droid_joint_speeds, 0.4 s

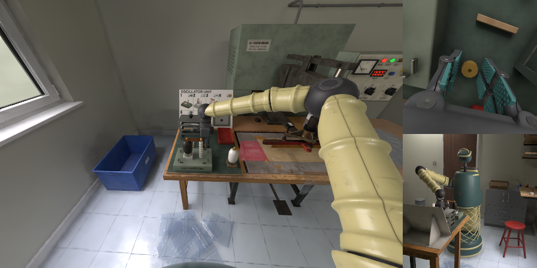R joints 114 18 57 88 -65 -68 -32, 801 14 32, 0 -1 -100, 100 2 0, 39. Torso joints 455. Head 3 34. Camera 139 4 572, 82 4 -57, 5 -100 0

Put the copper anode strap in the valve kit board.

[0.06, 0.00, 0.01, 0.00, 0.05, -0.04, -0.02, 0.65, 0.001, 0.00, 0.00]
